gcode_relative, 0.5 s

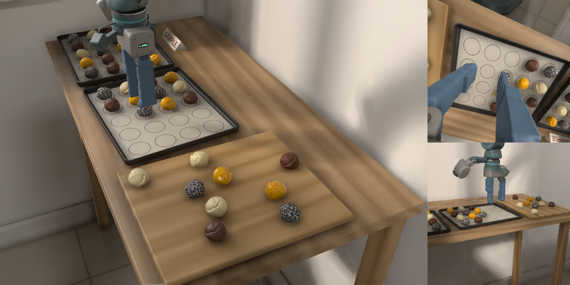R 553 224 82, -1 0 -100, -8 100 0, 43. Camera 353 -584 555, 34 73 -59, 91 -42 0

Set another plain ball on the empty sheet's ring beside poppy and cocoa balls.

G91 G1 X-39.7 Y-104.2 Z3.6
